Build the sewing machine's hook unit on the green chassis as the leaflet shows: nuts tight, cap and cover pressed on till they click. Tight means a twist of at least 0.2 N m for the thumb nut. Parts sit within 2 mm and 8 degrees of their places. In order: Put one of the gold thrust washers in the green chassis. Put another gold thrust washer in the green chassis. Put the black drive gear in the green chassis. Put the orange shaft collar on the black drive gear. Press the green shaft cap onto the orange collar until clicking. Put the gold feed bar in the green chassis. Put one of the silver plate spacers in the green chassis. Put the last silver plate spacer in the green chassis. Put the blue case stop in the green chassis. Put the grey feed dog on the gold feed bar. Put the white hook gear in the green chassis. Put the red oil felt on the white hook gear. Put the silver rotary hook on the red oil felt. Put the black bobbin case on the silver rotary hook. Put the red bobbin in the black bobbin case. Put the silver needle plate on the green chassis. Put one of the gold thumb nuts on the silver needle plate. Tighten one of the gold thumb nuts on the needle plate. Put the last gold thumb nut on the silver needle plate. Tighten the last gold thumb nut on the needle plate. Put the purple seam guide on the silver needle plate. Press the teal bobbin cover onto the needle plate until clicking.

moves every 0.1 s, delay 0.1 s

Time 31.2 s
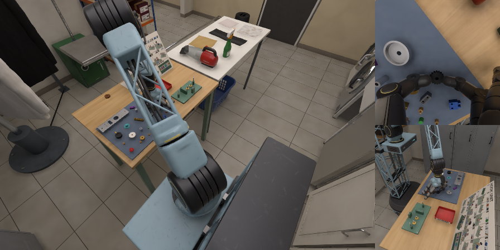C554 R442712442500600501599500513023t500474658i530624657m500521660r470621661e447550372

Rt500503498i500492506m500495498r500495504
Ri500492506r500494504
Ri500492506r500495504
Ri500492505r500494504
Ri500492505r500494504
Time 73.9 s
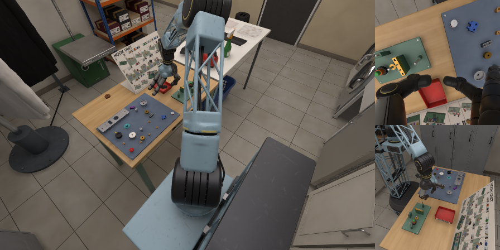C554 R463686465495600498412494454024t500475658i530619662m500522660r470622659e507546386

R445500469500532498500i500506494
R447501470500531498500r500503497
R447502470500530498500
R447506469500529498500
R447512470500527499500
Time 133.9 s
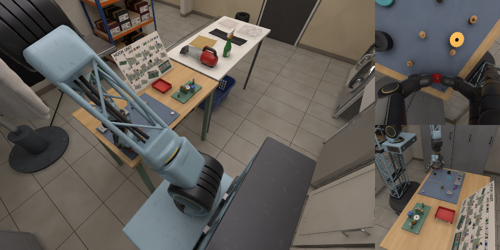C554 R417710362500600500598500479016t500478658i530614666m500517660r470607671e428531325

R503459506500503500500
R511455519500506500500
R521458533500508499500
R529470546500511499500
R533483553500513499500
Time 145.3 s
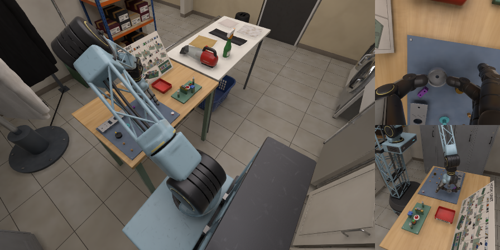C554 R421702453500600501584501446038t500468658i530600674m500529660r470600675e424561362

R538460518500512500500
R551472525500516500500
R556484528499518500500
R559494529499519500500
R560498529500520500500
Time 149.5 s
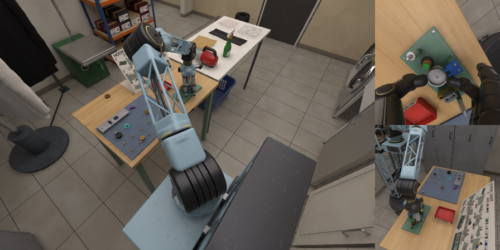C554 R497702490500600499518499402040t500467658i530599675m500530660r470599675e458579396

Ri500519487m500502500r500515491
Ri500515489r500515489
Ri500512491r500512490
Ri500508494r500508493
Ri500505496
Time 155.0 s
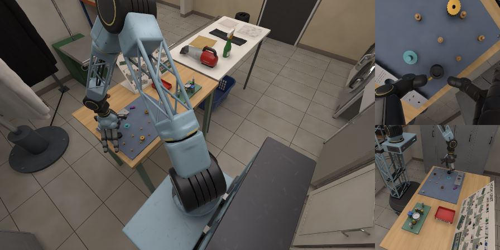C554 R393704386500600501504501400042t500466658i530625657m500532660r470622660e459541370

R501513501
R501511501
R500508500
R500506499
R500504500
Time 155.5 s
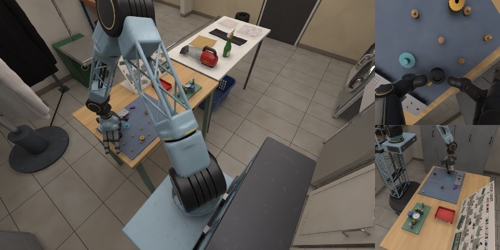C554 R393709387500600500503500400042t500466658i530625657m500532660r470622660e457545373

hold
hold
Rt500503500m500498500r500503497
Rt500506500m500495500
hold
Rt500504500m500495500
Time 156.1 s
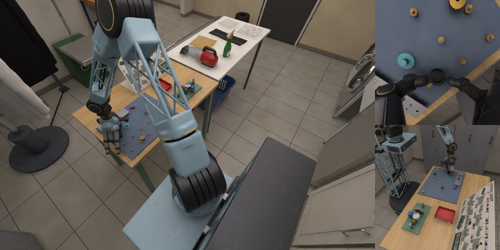C554 R393710387500600500503500400036t500469658i530625657m500529660r470621660e456545373

Rt500503500m500495500
Rm500495500
Rt500498500m500499500
Rt500500499i500498502m500498499r500503497
Rt500502498i500493506m500496498r500499500
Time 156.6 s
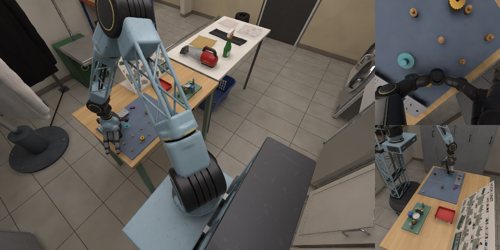C554 R393710387500600500503500400030t500471658i530625657m500524660r470621660e456545373

Rt500503499i500493506m500495498r500497503
Ri500492506r500496503
Rt500504499i500492506m500494498r500496503
Ri500492506r500495504
R500498500i500492505r500492505
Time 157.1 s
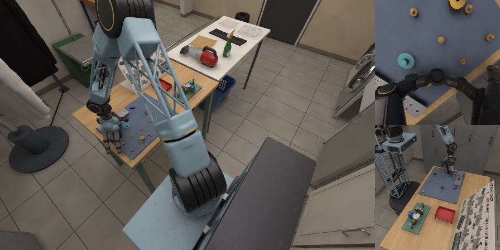C554 R393710387500600500503500400029t500471658i530614666m500524660r470614666e456545373

R500490500i500492505r500494504
R500480500i500492505r500495503
R502466502500504500500i500492505r500494503
R506457506500509500500
R519456518500517500500i500496502r500495503
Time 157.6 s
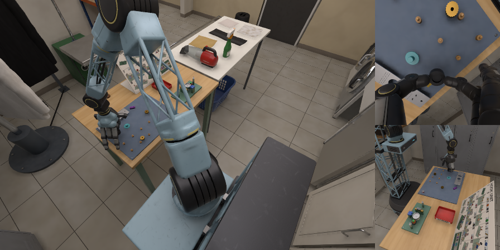C554 R393699387499600500499500400029t500472658i530602673m500524660r470604672e460540370

R532461531500525499500r500494503
R541473542499531499500
R545485546499535500500i500498501r500497501
R548495548499538500500r500497501
R548498549500541500500
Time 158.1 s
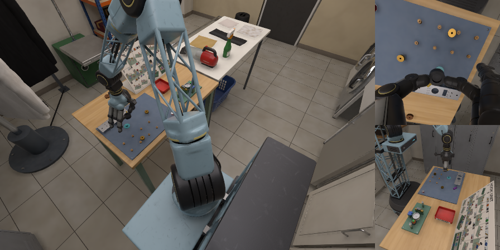C554 R413684406499600500448500414029t500472658i530598675m500524660r470597675e476529364

R548500548500543499500
R548500548500545499500
R548500548500546499500
R548500548501547499500
R548500548501547499500
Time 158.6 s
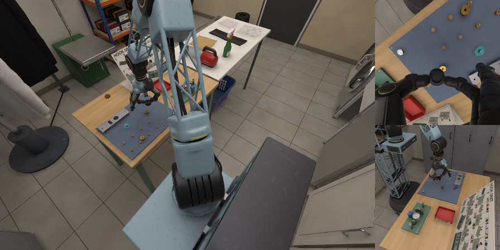C554 R438684432499600499402499481029t500472658i530597676m500524660r470595676e483530368

R548500548501547499500
R548501548500546499500
R547501547500545500500
R547500548501543500500
R548499548501541499500
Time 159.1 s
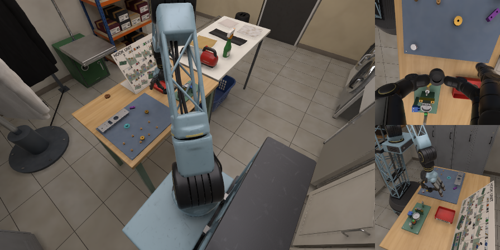C554 R464684458499600499422500563029t500472658i530597676m500523660r470595676e486536375

R548500547501538499500
R548501548501535499500
R548503547501531500500
R544507544501526500500
R532517532501518499500
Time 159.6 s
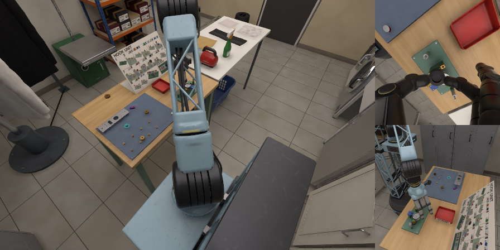C554 R490685483499600500478500598029t500472658i530597676m500523660r470595676e490548387

R518526519501510499500
R507527507501504500500
R502521501
R500511499
hold
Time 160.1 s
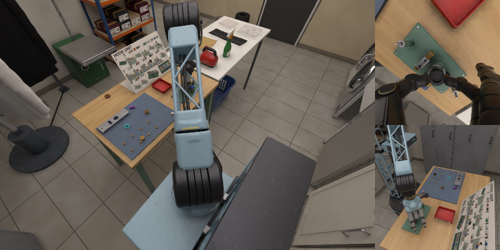C554 R497696490500600500492500600029t500472658i530597676m500523660r470595676e493561396

R499500500
hold
hold
R500501499500500501500
R500502499501500503500
R500503499
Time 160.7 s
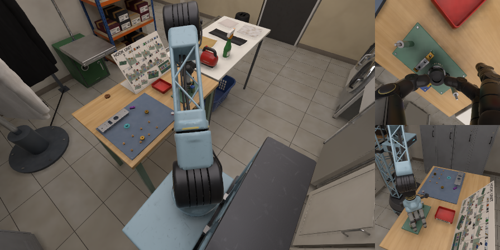C554 R497697490499600500492500600029t500472658i530597676m500523660r470595676e493561396

R500503500
R499503500
R500503500
R500503499
R500503499
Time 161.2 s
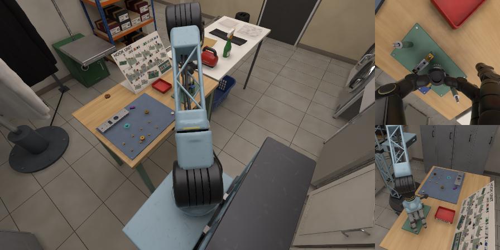C554 R497698490497600501492498600029t500472658i530597676m500523660r470595676e494561396

R499504500
R500504500
hold
hold
Ri500499500m500496499r500499500
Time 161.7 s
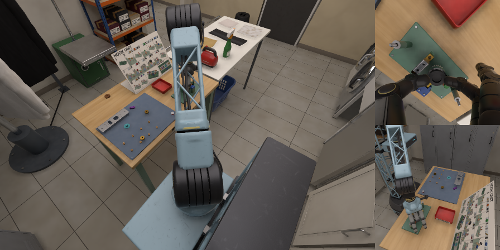C554 R497700490497600501492499600029t500472658i530597676m500523660r470595676e494562397

Rt500501500m500499500
Rt500499500i500501500m500501500r500501500
Ri500501500r500501500
Rt500498500m500501500
Rt500497500i500509495m500504500r500509495
Ri500515491m500505500r500517491
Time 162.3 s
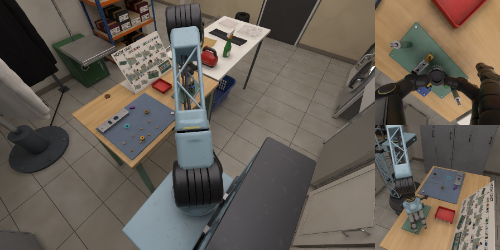C554 R497700490497600501492498600030t500471658i530598676m500524660r470596676e494562397

Ri500520487m500504500r500520488
Ri500517488r500516489
Ri500511491r500511491
Ri500506494r500508493
Ri500504496r500505495
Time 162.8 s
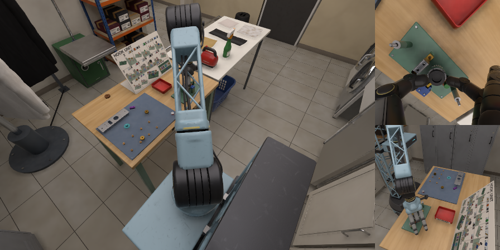C554 R497700490497600501492498600037t500469658i530621661m500529660r470619662e494562397

Rr500503497
Ri500505496
Ri500505496
R500499500i500505496r500501500
R500490500i500502498
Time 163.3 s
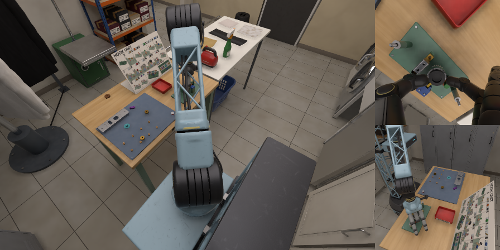C554 R497700490497600501492498600038t500468658i530623659m500529660r470624657e494562397

R499480499t500502500m500498500
R497470492t500506500m500495500
R493467483499499500500
R486475467499498500500m500495500
R479488451499497500500t500503500
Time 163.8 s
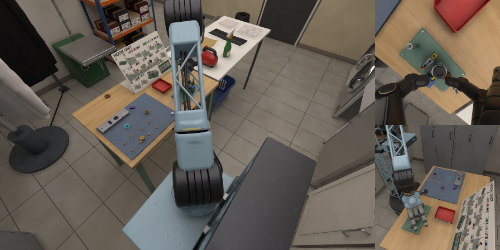C554 R496689487497600501491498600030t500472658i530625657m500525660r470625657e494554391

R475496442499497499500t500500499i500498501m500497499r500499501
R474499440499496499500i500499500m500499500r500500499
R475501440499496499500t500499500i500501499
R476504441499496499500t500501499i500500501m500497499r500499500
R476510443499496499500t500502500i500501500m500501500r500503497
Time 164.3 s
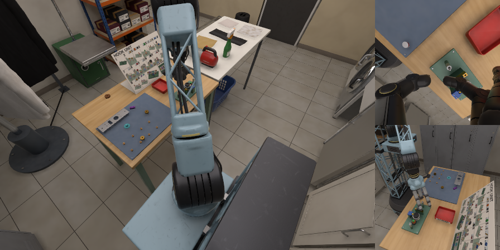C554 R483686458498600501485499599026t500474658i530624657m500522660r470622660e487536375

R477517446499496499500r500503497
R481526457499497499500m500502501r500503497
R487531469499498499500
R493530483r500506494
R497524493499499500500
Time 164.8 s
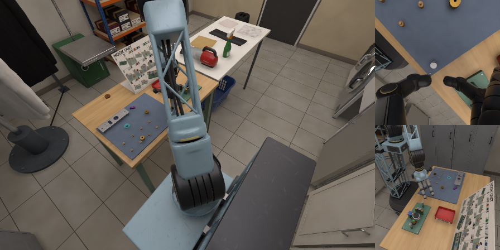C554 R473697433500600501479499598024t500475658i530625657m500523660r470618663e480532369

R500514498
hold
R500500500
Rr500506495
hold
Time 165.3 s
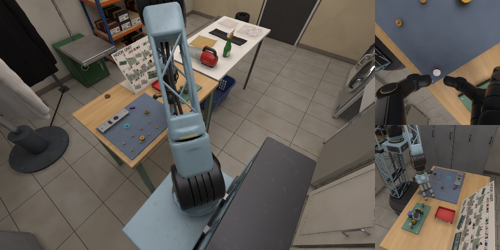C554 R472704431500600500478500598024t500475658i530625657m500523660r470619662e479535373

R500500500
R500501500
R500506499
R500512499
R500514499
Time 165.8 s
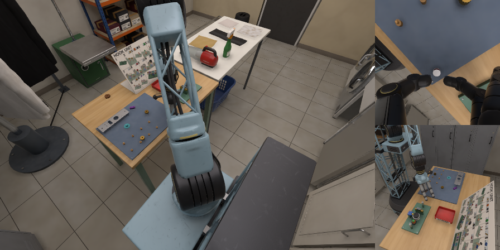C554 R472705431500600500478500598024t500475658i530625657m500523660r470625657e479536374

R500514500
R500511500
R500507500
R500504499
hold
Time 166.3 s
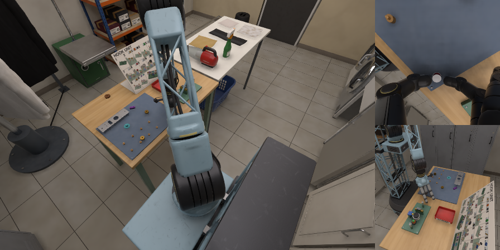C554 R472711431500600500478500598024t500475658i530625657m500523660r470625657e478540377

hold
Rt500501500m500498500
Rt500505500m500495500
Rm500495500
Rm500495500
Rt500503500m500495500
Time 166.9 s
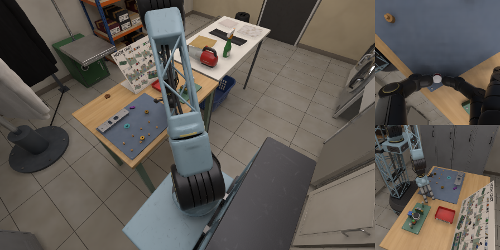C554 R472712431500600500478500598016t500479658i530625657m500518660r470625657e478540378

Rt500503500m500495500
Rt500500499m500498498r500499500
R500500500t500501498i500496503m500497497r500496503
Ri500493506r500493506
Rt500503499i500493506m500496499r500492506
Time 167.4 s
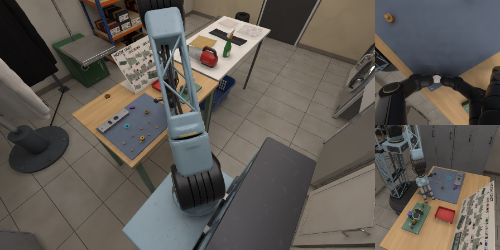C554 R472712431500600500478500598014t500479658i530622659m500516659r470622659e478540378

Ri500492506r500492506
Rr500492506
Ri500496503r500492505
R500499500i500495503r500493505
R500492500
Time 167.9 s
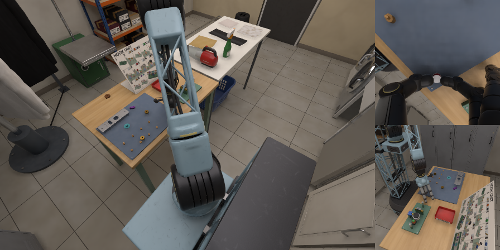C554 R472712431500600500478500598013t500480658i530613666m500516660r470609669e478540378

R500483500
R500471500i500496502
R501462503
R506457514
R512457528
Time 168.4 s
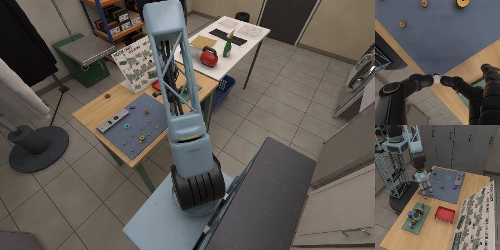C554 R472698432500600500478500598013t500480658i530606670m500516660r470606671e480533371

R518466543
R522478553
R524489558
R524495559500501500500
R524499558
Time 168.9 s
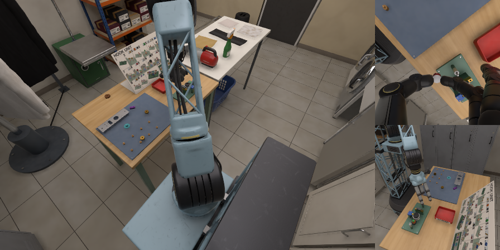C554 R483684457500600499478500598013t500480658i530606670m500516660r470606671e486533373

R525501558
R524503558
R522507554
R516517539
R509525522
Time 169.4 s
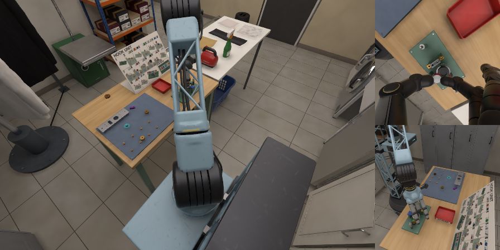C554 R495686487500600499479501598013t500480658i530606670m500516660r470606671e492551389

R504525509502501500500
R501519502
R499511499
R499504499
hold
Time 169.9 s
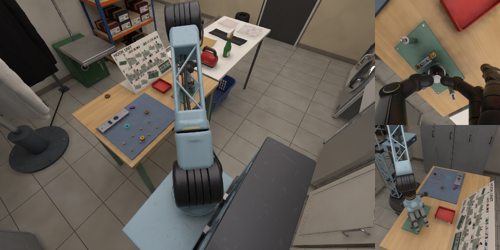C554 R497696490500600500480500598013t500480658i530606670m500516660r470606671e494561396

R500500500
hold
hold
R500501500501500502500
R499502499502500503500
R500502499
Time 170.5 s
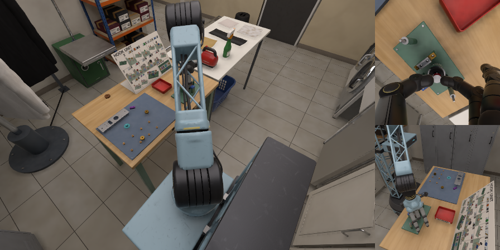C554 R497697490498600501480498598013t500480658i530606670m500516660r470606671e495560396

R500502499
R500503500
R501503500
R501503500
R500504500
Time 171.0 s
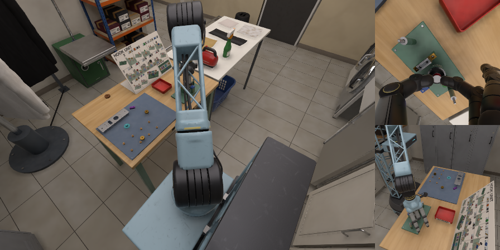C554 R497698490497600502480497598013t500480658i530606670m500516660r470606671e495560396

R500503500
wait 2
Rt500502499m500497499
Rt500501500m500499500
Rt500499500m500501500
hold
Rt500498500m500502500
Rt500497500i500504497m500504500r500504497
Rt500499500i500511493m500503500r500511492
